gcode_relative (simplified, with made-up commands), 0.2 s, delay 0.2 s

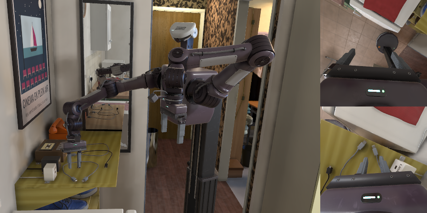R 586 -122 71, 5 21 -98, 99 11 7, 34. L 319 357 376, 0 0 -100, 0 -100 0, 110. Base. Camera 797 1174 732, -45 -86 -26, -89 45 5

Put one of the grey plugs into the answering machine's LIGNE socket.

T1 G91 G1 X1.8 Y5.2 Z-1.8 A0.0 B0.9 C3.5 S33.5
T2 G91 G1 X-0.1 Y0.4 Z-0.1
